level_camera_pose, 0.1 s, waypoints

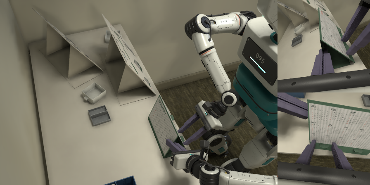R 191 982 630, -61 77 -18, -28 0 96, 52. L 124 948 580, -39 48 79, 91 31 27, 1. Camera 1033, 0 74 67, 100 0 0
R548745408439577482472500596052 L531737395461548579591531527001

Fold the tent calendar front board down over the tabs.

R544746407439577482472500596052 L532737396463548579592528526000
